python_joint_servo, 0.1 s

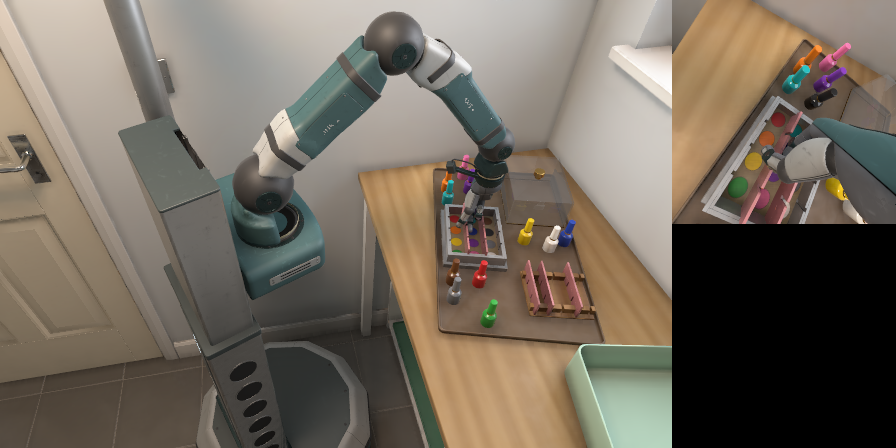R joints 15 40 102 36 -56, 514 -140 55, -42 -40 -81, 63 52 -58, 0, tips 46 53 113, 20 47 121, 5 41 64. Torso joints 668. Base. Camera -179 -677 908, 36 61 -71, 85 -52 -2
arm.servo_j([0.258, 0.699, 1.775, 0.621, -0.975])
arm.gripper.move(0.000)
arm.move_thumb(0.046, 0.053, 0.113)
arm.move_index(0.020, 0.047, 0.121)
arm.move_middle(0.005, 0.041, 0.064)
torso.move(0.668)
base.move(0.000, 0.000, 0.000)

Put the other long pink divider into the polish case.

arm.servo_j([0.261, 0.681, 1.776, 0.640, -0.978])
arm.move_thumb(0.052, 0.053, 0.112)
arm.move_index(0.021, 0.049, 0.122)
arm.move_middle(0.005, 0.041, 0.063)
